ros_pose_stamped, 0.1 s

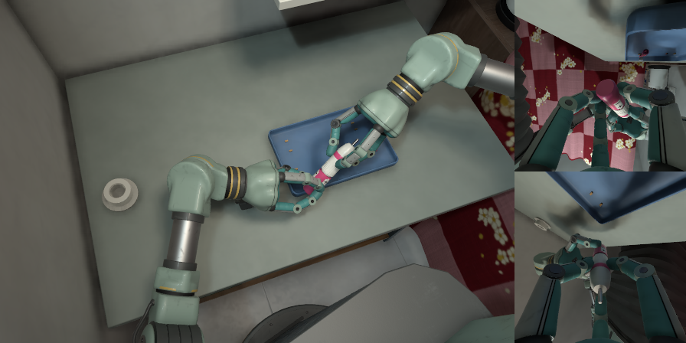R 414 -210 959, -10 77 -62, -99 -13 -1, 23, tips 0 -19 146, 17 9 146, -16 11 146. L 394 -146 924, -47 -84 -29, 81 -28 -52, 15, tips 0 35 146, 4 -2 145, -5 -2 146. Camera 228 127 1616, 34 -26 -91, -54 -84 4
right_pose: {position: {x: 0.4138, y: -0.2105, z: 0.9588}, orientation: {x: -0.680, y: 0.592, z: 0.324, w: 0.287}}
right_gripper: {position: 0.0228}
right_thumb: {thumb_x: 0.0000, thumb_y: -0.0191, thumb_z: 0.1464}
right_index: {index_x: 0.0170, index_y: 0.0091, index_z: 0.1460}
right_middle: {middle_x: -0.0164, middle_y: 0.0111, middle_z: 0.1464}
left_pose: {position: {x: 0.3939, y: -0.1456, z: 0.9237}, orientation: {x: 0.551, y: 0.583, z: -0.579, w: 0.145}}
left_gripper: {position: 0.0146}
left_thumb: {thumb_x: 0.0000, thumb_y: 0.0355, thumb_z: 0.1459}
left_index: {index_x: 0.0044, index_y: -0.0022, index_z: 0.1449}
left_middle: {middle_x: -0.0050, middle_y: -0.0022, middle_z: 0.1457}

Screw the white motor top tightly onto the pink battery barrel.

right_pose: {position: {x: 0.4141, y: -0.2109, z: 0.9592}, orientation: {x: -0.475, y: 0.766, z: 0.393, w: 0.179}}
right_gripper: {position: 0.0083}
right_thumb: {thumb_x: 0.0000, thumb_y: -0.0088, thumb_z: 0.1420}
right_index: {index_x: 0.0032, index_y: 0.0030, index_z: 0.1391}
right_middle: {middle_x: -0.0034, middle_y: 0.0011, middle_z: 0.1395}
left_pose: {position: {x: 0.3936, y: -0.1456, z: 0.9240}, orientation: {x: 0.553, y: 0.591, z: -0.566, w: 0.159}}
left_gripper: {position: 0.0266}
left_thumb: {thumb_x: 0.0000, thumb_y: 0.0089, thumb_z: 0.1353}
left_index: {index_x: -0.0239, index_y: 0.0135, index_z: 0.1197}
left_middle: {middle_x: 0.0241, middle_y: 0.0143, middle_z: 0.1193}
